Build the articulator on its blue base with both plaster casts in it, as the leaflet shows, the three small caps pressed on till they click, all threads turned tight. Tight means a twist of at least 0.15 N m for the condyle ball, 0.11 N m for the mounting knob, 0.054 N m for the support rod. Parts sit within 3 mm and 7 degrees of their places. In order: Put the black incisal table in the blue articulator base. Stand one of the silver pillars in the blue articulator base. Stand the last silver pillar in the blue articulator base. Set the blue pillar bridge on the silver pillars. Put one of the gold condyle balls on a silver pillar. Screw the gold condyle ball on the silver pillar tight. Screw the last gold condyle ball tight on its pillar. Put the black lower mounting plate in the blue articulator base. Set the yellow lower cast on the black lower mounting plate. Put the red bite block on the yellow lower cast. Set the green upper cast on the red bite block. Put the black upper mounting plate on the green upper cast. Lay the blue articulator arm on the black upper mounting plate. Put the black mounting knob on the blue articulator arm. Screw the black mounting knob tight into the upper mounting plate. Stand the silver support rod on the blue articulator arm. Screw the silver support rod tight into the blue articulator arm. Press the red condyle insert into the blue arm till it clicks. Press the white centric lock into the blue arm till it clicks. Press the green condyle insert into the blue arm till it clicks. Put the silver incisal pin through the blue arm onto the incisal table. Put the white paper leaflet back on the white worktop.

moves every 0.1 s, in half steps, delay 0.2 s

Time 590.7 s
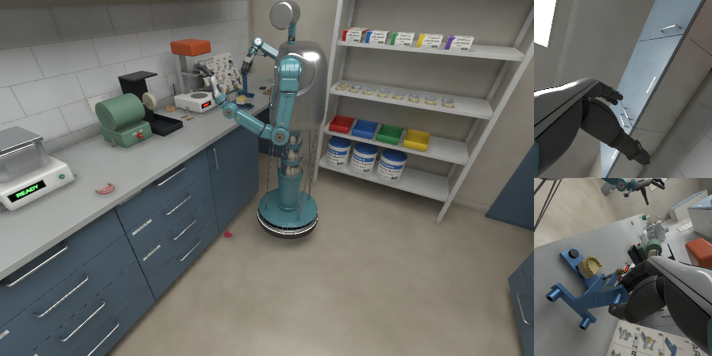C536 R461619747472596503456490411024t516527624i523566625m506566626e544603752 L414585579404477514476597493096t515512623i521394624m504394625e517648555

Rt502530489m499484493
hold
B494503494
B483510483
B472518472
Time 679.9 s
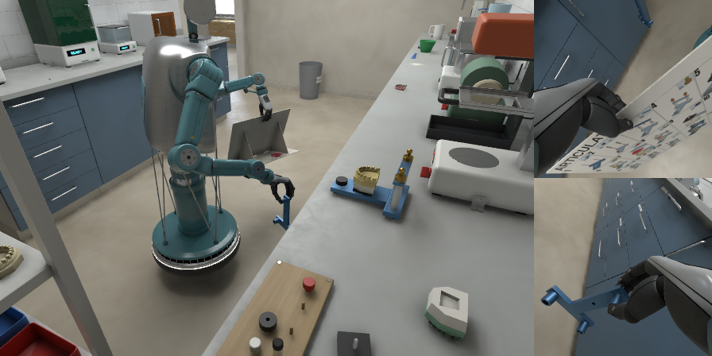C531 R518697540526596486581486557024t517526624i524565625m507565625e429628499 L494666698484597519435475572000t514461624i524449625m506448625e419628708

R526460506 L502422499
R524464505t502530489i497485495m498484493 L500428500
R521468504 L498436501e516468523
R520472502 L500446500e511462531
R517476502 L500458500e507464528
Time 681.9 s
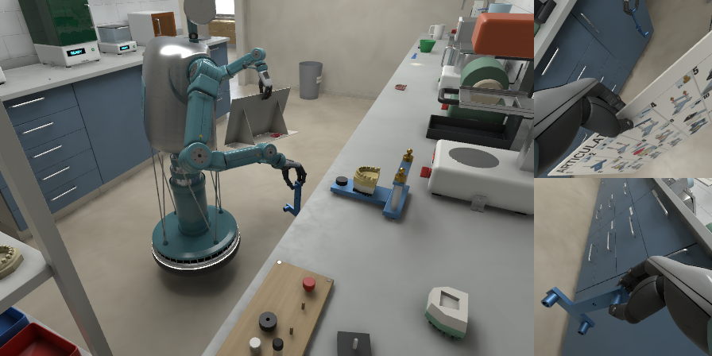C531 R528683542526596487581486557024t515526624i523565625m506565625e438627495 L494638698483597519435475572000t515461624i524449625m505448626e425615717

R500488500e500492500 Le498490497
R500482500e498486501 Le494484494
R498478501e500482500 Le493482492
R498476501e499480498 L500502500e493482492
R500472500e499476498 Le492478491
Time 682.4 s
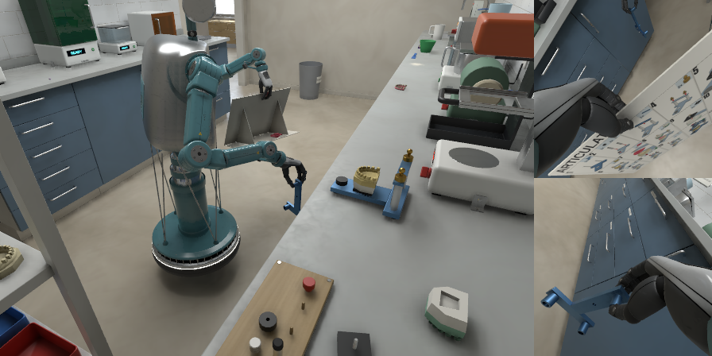C531 R528680542526596487581486557024t515526624i523565625m506565625e438624495 L494638698483597519436475572000t515461624i524449625m505448626e424612716

R500468500e499472498 Le490476490
R500464500e499468498 Le491472489
R500462500e499466498 Le490470487
R500458500e499462498 Le490468487
R500456500e499462498 Le490468487
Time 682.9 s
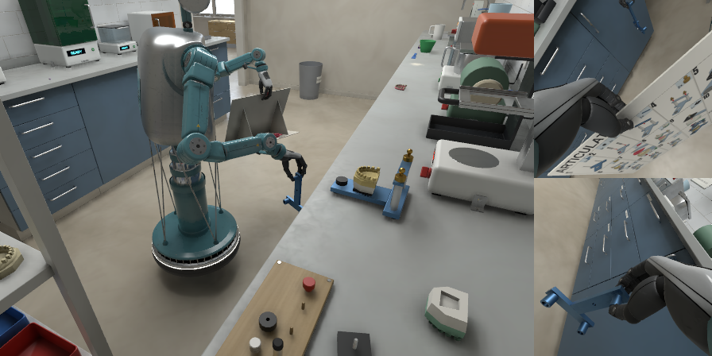C531 R528671542526596486581486557024t515526624i523565625m506565625e438616495 L494638698483597519436475572000t515461624i524449625m505448626e421606714

R500456500e499462498 Le492468486
R500456500e499460498 Le492468486
R500456500e499460498 Le494466485
R500456500e499458498 Le494466485
R500456500e499458498 Le496464486
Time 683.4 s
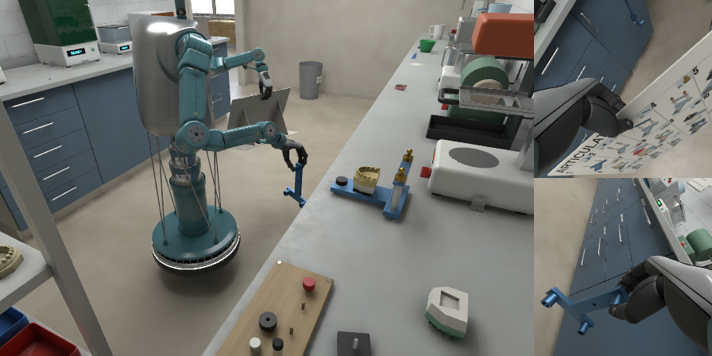C531 R529659543526596487581486557024t515526624i523565625m506565625e438606494 L494639698483597519436475572000t515461624i524449625m505448626e419597710

R500456500e499458498 Le496464486
R499458498e499460498 Le498464485
R499462498e498462501 L499496498e498466485
R500466500e498464501 Le499468487
R500468500e500468500 Le500472488
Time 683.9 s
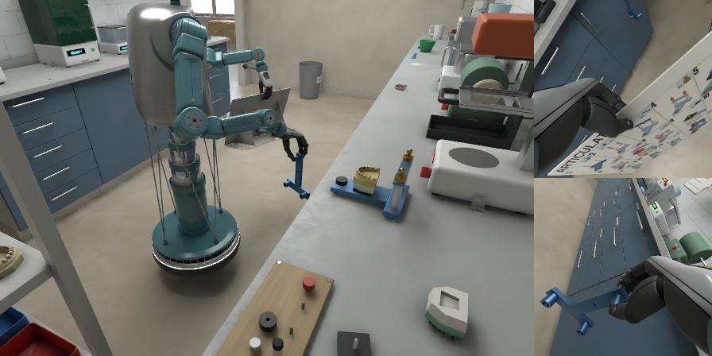C531 R528648542526596486581486557024t515526624i523565625m506565625e438595494 L494638698483597519436475572000t515461624i524449625m505448626e418587706

R498472501e499472498 Le501476490
R498476501e499478498 Le502480492
R500480500e500482500 L500496500e500484493
R500484500e500486500 Le501488495
R500490500e501490497
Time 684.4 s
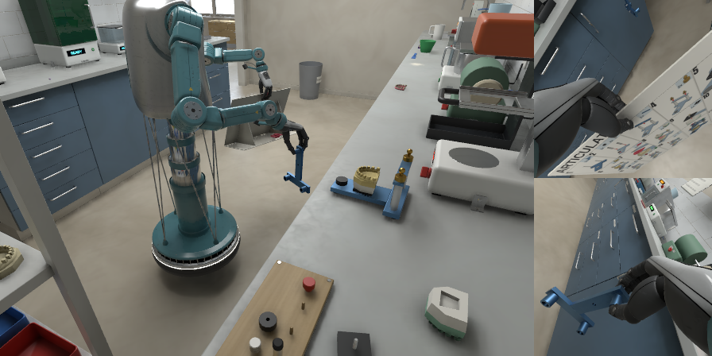C531 R528641542526596486581486557024t515526624i523565625m506565625e438588494 L494638698483597519436475572000t515461624i524449625m505448626e418581703

L500496500
hold
hold
R500494500 L500492500
R500492500 L501490497
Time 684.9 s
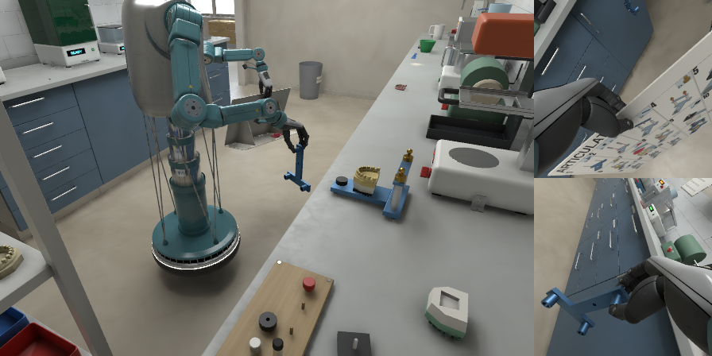C531 R528641542526596487581486557024t515526624i523565625m506565625e438587494 L494638698483597519436475572000t515461624i524449625m505448626e418580702

R500486500500502500500 L501484495500502500500
R497482499501506497500 L502476492501504502500
R497478499501506497500 L504468491503506501500
R500474500501506497500 L505462488502508499500
R503466501501508497500 L505456485500510500500
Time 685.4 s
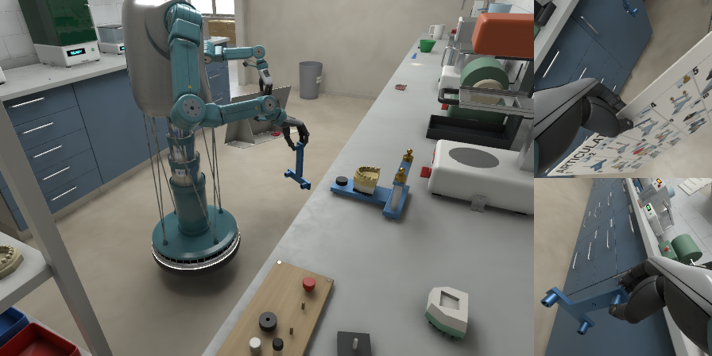C531 R528637542526595486583485554024t514526624i523565625m506565625e437587494 L494634696483597520438474574000t515461624i524449625m505448626e419579703

R502462499501510497500 L506450483501510502500
R502458499501512497500 L507442480503512501500
R503454498501512497500 L508434477503514501500
R505450497501512497500m500483492 L509430476503514501500
R507448496500514496500 L509430476503514501500
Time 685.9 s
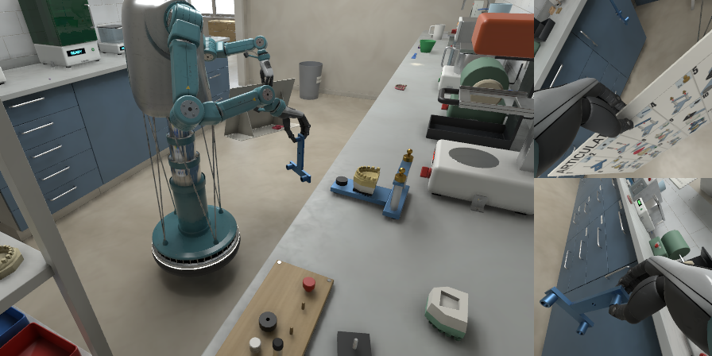C531 R529627542527595484587483546024t514526624i523565625m506565625e436588496 L496620691486596524446473579000t515461624i524449625m505448626e423575704

R510446497500514496500 L509428476502514499500
R511442496500514496500 L509428476500514500500
R514440492500516496500 L509428476501514502500
R516438491501516495500 L509428476503514501500
R517438490501516495500 L508428474503514501500
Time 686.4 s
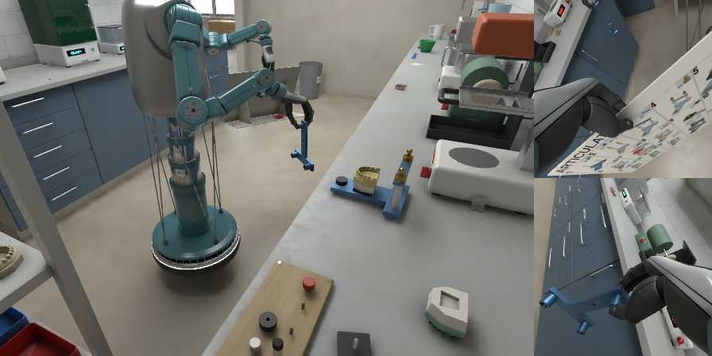C531 R532612541529594481592479534024t514526624i523565625m507565625e440590498 L499601685489596527457471585000t515461624i524449625m505448626e431569704

R521438488500516496500 L508430474503516501500e531452505
R524438486500516496500 L509430476503516501500e527438514
R526438485501516495500 L509428479503514501500e526432513
R527438487501516495500 L508428477502514499500e526432508
R528440484501514497500 L509428476502514499500e524430505
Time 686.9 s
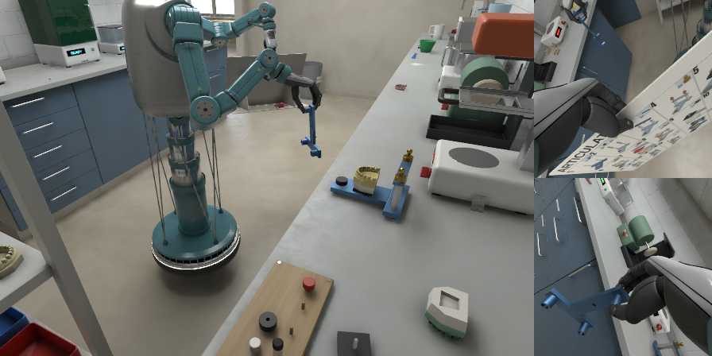C531 R538595537530593478595475519024t514526624i523565625m507565625e451590501 L502582679493595531469469590000t515461624i524449625m505448626e439555706

R529444483501514497500 L509430476501514502500e523428500
R529446483500514496500 L509430476501514502500e525432492
R530450485500514496500 L507430475502514499500e522436490
R529452483500512496500 L508432477502514499500e520444483
R528456484500510496500 L507438480502512499500e518446483
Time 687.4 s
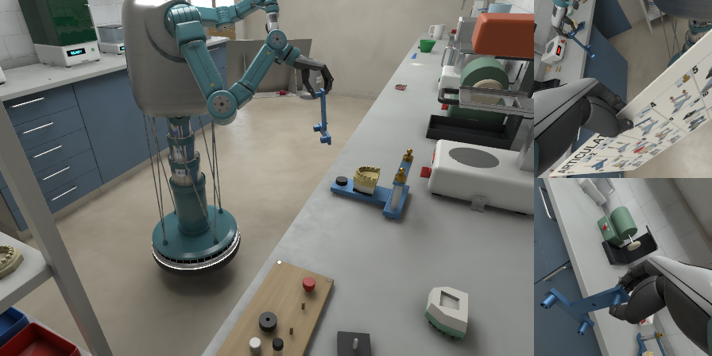C531 R546581533529592474596472506024t514526624i523565625m507565625e465586505 L504563673498594533481467593000t515461624i524449625m505448626e445537705

R526462485500510496500 L505446481503510501500e513444486
R522466487501508497500 L504454484503508501500e510452485
R521470488501508497500 L505460488502508499500e508460486
R517474490501506497500 L504466491500506500500e505468488
R512480493501504497500 L502474492500506500500e506476490
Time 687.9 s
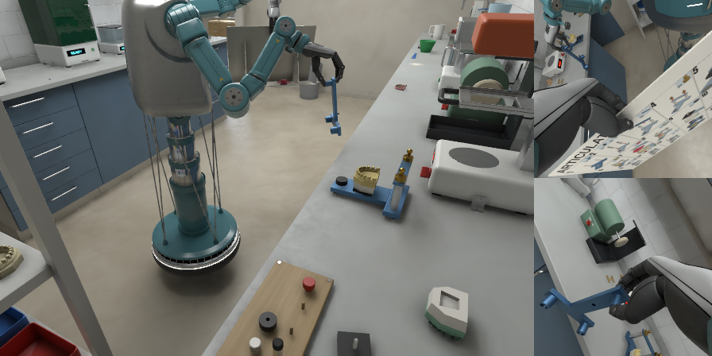C531 R553571529529591472595469498024t514526624i523565625m507565625e474581506 L506549668501594535490466593000t515461624i524449625m505448626e449524701

R509486495t504530490 L501482495
R505492497499502498500 L501490497
R502494499 L499492498
hold
hold
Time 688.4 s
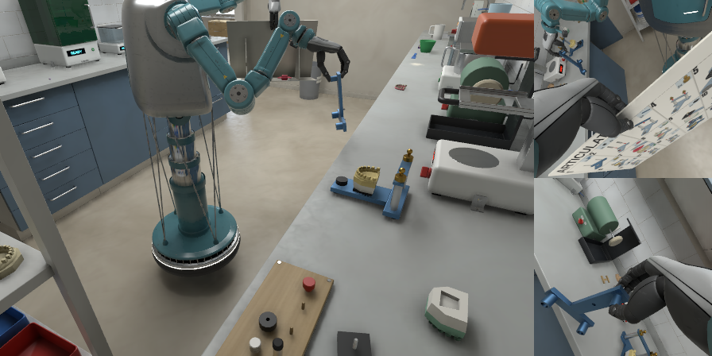C531 R555568528529591471595468495024t515526624i523565625m507565625e477579507 L507545667502594534493466594000t515461624i524449625m505448626e450520700

hold
B500497497
B499489488
B498477476
B497465464
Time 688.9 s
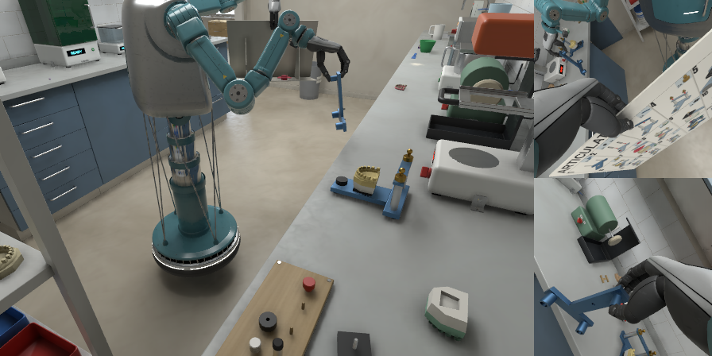C531 R555567524529591470594468494024t515526624i523565625m507565625e476579504 L508545664503594534494466594000t515461624i524449625m505448626e452520697

Lt503476489m500511494 B496455454
Rt503529490i498486496 B495447446
B494442440
L498496497502500499500 B493439437
B492439436
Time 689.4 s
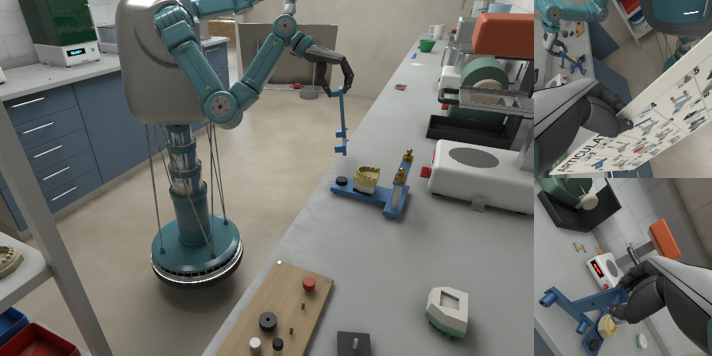C531 R545568471523591466592468476024t515525624i523565625m507565625e464579466 L526545617509594533512466593000t515461624i524449625m507448625e476520660

B492441438
Rt503528491m499484492 B494445442
B495451449
B496460458
B497470468
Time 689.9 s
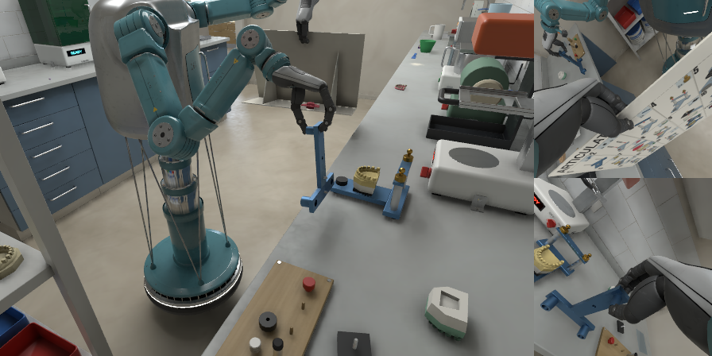C531 R519568408515591462584468456024t515525624i523565625m507565625e439579423 L533545555517594531533465588000t515461624i524449625m507448625e495520609

B498482480
B499493492
hold
hold
R500498500
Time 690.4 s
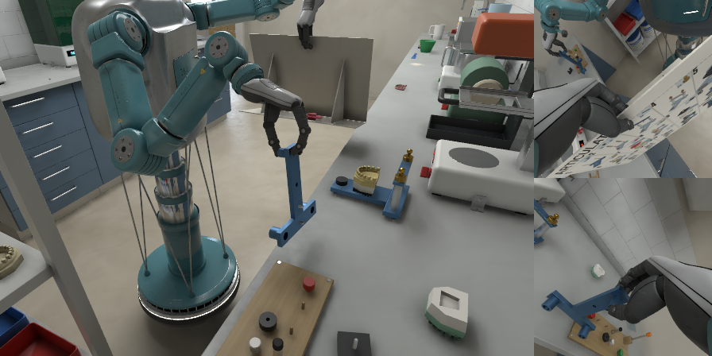C531 R508568392512591461581468450024t515525624i523564625m507565625e430579412 L533545538519594530539465585000t515461624i524449625m507449625e498520594

hold
hold
R500498500500500500500
Ri499487496m499485493
R498498501
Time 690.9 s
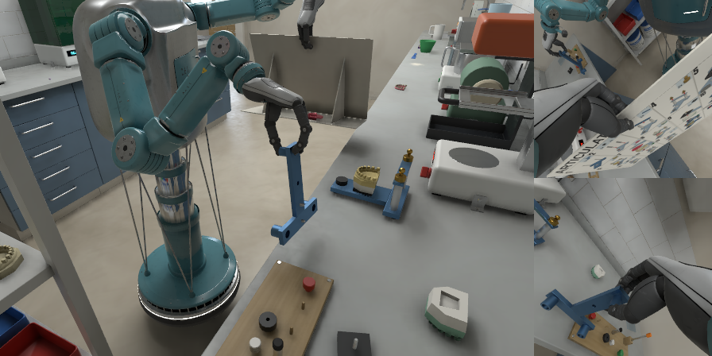C531 R508568393512591461581468450024t515525624i523564625m507565625e430579412 L533545538519594530539465585000t515461624i524449625m507449625e499520594

hold
hold
B503500500
Rt502528491i498488496m498486493 B513498499
B526496499
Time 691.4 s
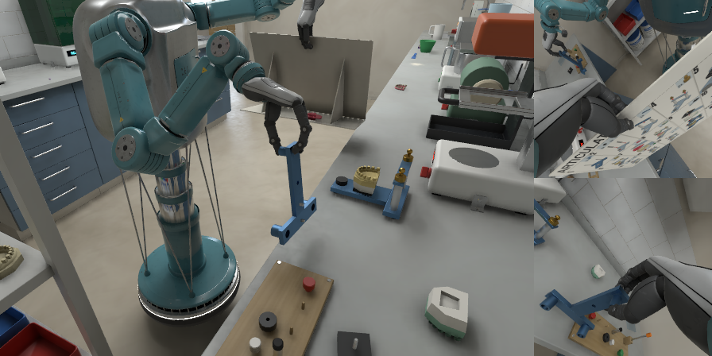C531 R508568393512591461581468450024t515525624i524564625m507565625e430579412 L533545538519594530539465585000t515461624i524449625m507448625e499520594

B539495499
Rt503528491i499487496m499485493 Lt504475489i497511495 B549494498
Rt503529490 B555493497
B558492497
B557492498
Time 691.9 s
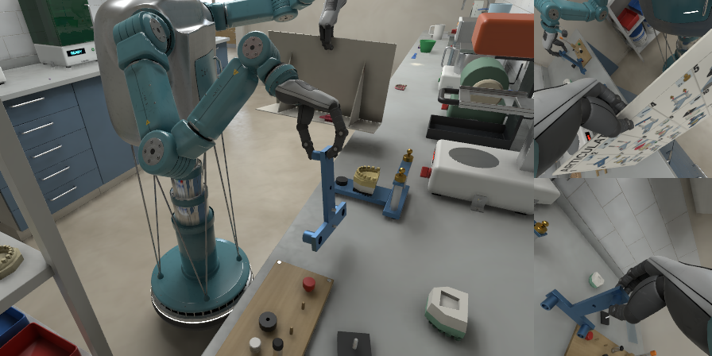C531 R530568386512591461580468450024t515525624i524564625m506565625e451579406 L555545531519594529539465585000t515461624i524449625m507448625e521520588

B554493498
B547494498
B537495498
R496496500 B524496499
B511498500
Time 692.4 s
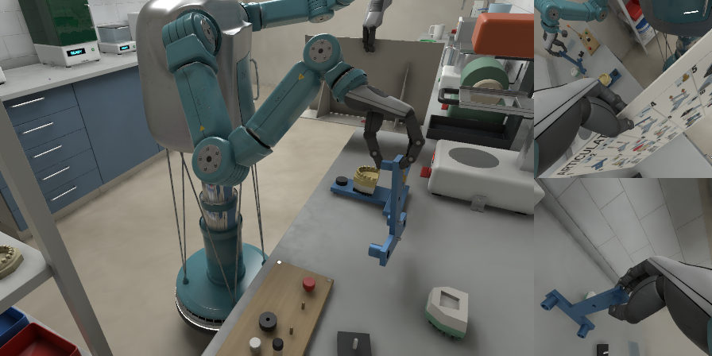C531 R557568377511591461580468449024t515525624i524564625m506565625e478579398 L584545522519594529540465585000t515461624i524449625m507449625e549520579

hold
hold
hold
hold
hold
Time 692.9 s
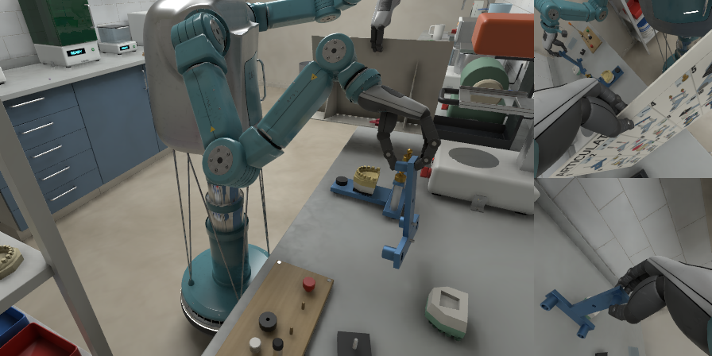C531 R558568377511591461580468449024t515525624i524564625m506565625e480579398 L585545521519594529540465585000t515461624i524449625m507448625e552520578

hold
hold
R500500500 L499500498
R500504500 L499502498502500499500
R499508503 L498506497
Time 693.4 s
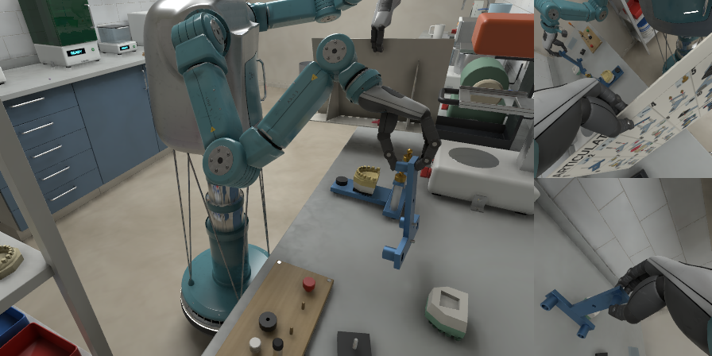C531 R559568376511591461580468449024t515525624i524564625m506565625e480579398 L585545521519594529540465585000t515461624i524449625m507449625e552520578

R499512503 L497508495503500498500
R501518502501498497500 L497512490505500497500
R501522502 L496514489505502497500
R499526503501500497500 L496518489505502497500
R499528503501500497500 L496520489506502494500
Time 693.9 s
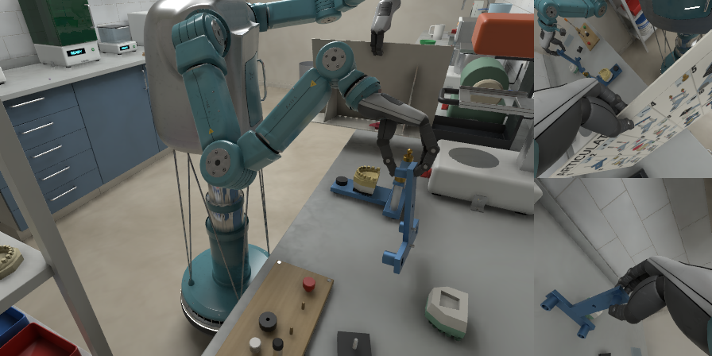C531 R559572377512591461580468449024t515525624i524564625m506565625e478582399 L585548519521592532540462583000t515461624i524449625m507449625e552521577

R499528503501498497500 L495522487506502494500
R501524502t504529490i498486495 L494522485507500496500
R501520502 L494522485507500496500
R501516502501500497500 L495522487506502494500
R501510502 L495522487506502494500
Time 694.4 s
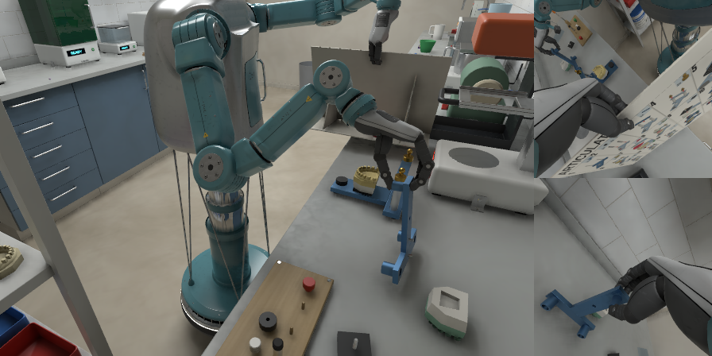C531 R559579377514591462580467450024t515525624i524564625m506565625e474585401 L584555516525589537539455581000t515461624i524449625m507449625e553523574

R498504501 L495522487507500496500
L496520486505500497500
L497516488505502497500
L497512490505502497500
L496510493
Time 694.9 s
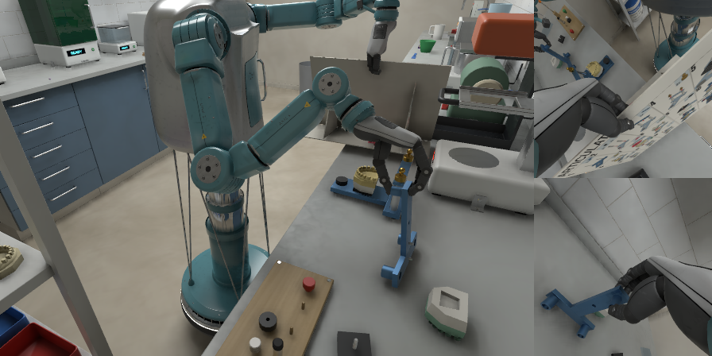C531 R559581377515591462579466450024t515525624i524564625m506565625e473586402 L583560513529586542538450578000t515461624i524449625m507449625e553525571

L497506495502500496500
L499504498
R500502500 L500504500
R500504500 L498506501
R501506502 L498506501
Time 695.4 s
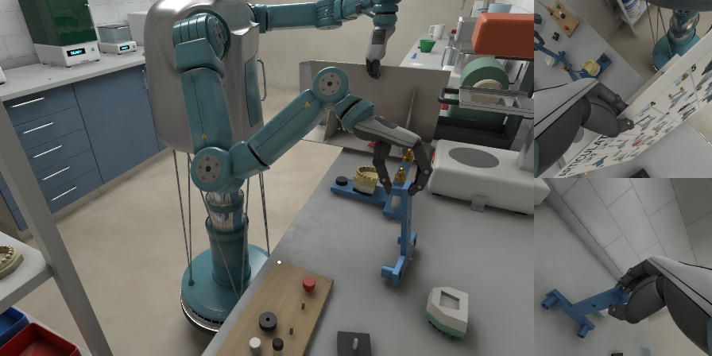C531 R559581377515591462579466450024t515525624i524564625m506565625e472586402 L583563511530585543537447576000t515461624i524449625m507449625e553526570

R501504502 L500504500
R498504501 L500504500
Rt503530490 L500504500
R500500500
hold
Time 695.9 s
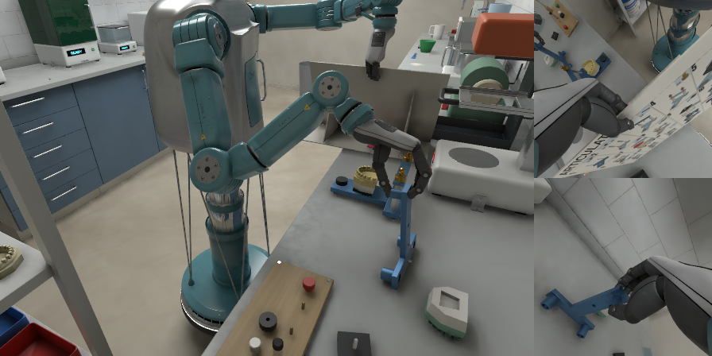C531 R559583377515591462579466450024t515525624i524564625m506565625e472587402 L583564511530585544537447576000t515461624i524449625m507449625e553527570

R500500500
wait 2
L496502498502500499500
R500502500 L494502494503500498500
L496500493503500498500
L496500493503500498500
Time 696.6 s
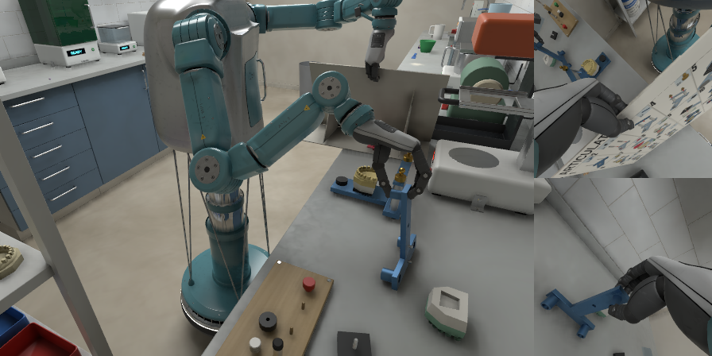C531 R559583377515591462579466450024t515525624i524564625m506565625e472587402 L582564511531584545537446576000t515461624i524449625m507448625e553527569

L495500491503500498500
L494500490502500496500
hold
hold
hold
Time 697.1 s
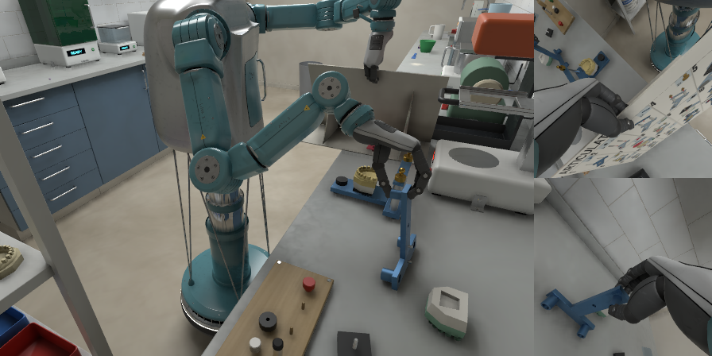C531 R559583377515591462579466450024t515525624i524564625m506565625e472587402 L581565509532582547536444575000t515461624i524449625m507448625e553527567

R500502500t501516496i499492498m500493497
Rt501500500i500499500m500499500
Rt500499500i500501500m500501500
Rt500499500i500501500m500501500
Rt500499500i500502500m500502500
Rt500498500i500502500m500502500
Rt500493500i500509500m500509500
Rt500487499i500514499m500514500
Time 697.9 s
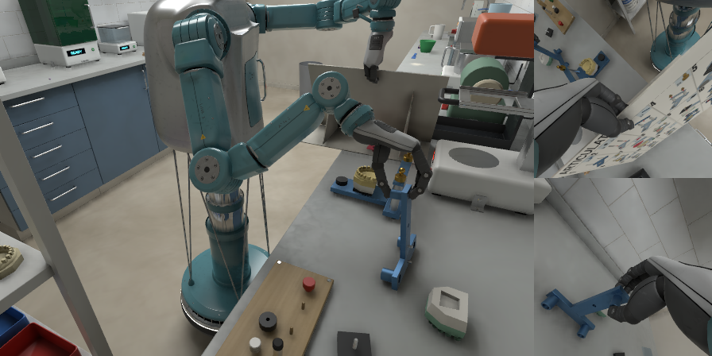C531 R559583378515591462579466450030t515522625i524568626m506568625e472587402 L582565509532582546536444575000t515461624i524449625m507448625e553527567

Rt500490500
Rt500495500
hold
hold
hold
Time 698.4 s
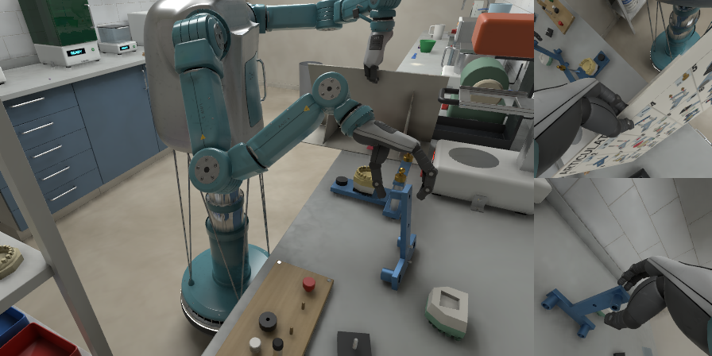C531 R559583377515591462579466450056t515511624i524582625m506582625e472587403 L582565509532582546536444575000t515461624i524449625m507448625e553527567

hold
R500478500 Lt503474488i497510495
R500456500500498500500
R499456498501492502500
R499468498504484502500
R499482498506476503500
R501490497507472505500
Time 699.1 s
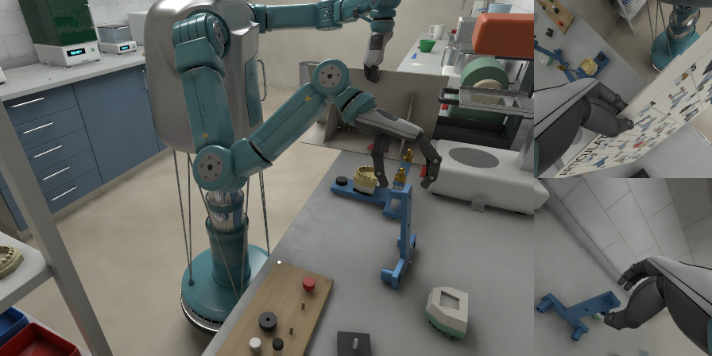C531 R559576377516592463582467453056t515511624i524582625m506582625e474583399 L582565509532582546536444575000t515461624i524448625m507448625e553527567

R499496498507470505500
R498498497506470503500
R498498497507470505500
R500496496507470505500
R501496497507468505500
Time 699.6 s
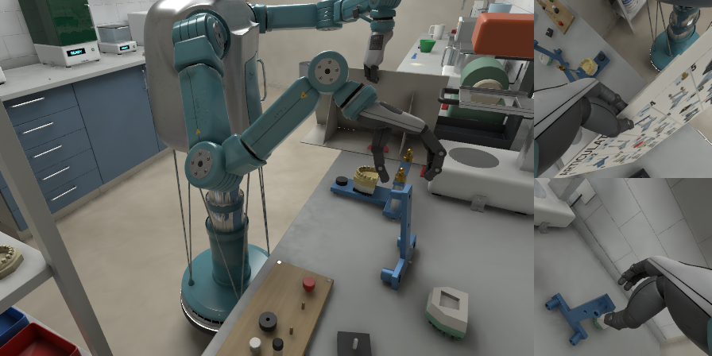C531 R559574377521594474593473475056t515511624i524582625m506582625e471579395 L582565509532582546536444575000t515461624i524448625m507448625e553527567

R501496497506468506500
R501496497506470506500
R501496497506470506500
R499496498506470506500
R501496497504470507500
